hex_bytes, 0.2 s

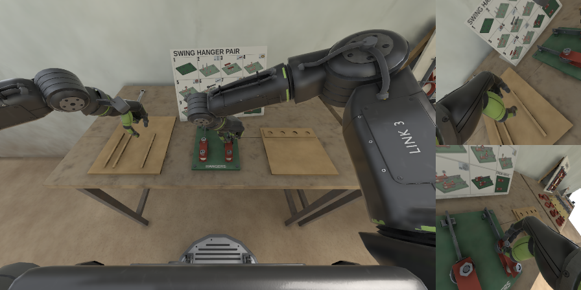R 40 410 375, 3 100 1, 80 -4 60, 10, tips 14 35 124, 23 58 125, 6 62 125, -10 42 56, -22 42 51. L -265 349 366, 0 100 0, -26 0 -97, 22, tips 15 -21 124, 15 -72 125, 7 -44 74, -10 -40 66, -21 -39 59. Base. Head 0 50. Camera 463, 0 77 64, 100 0 0

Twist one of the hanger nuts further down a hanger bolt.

7FB8047FB80180280FFFF8008008008008008008008008008008008008008008008088017FC800800800C74800800800800800800800800800800800800800800800800800800800800
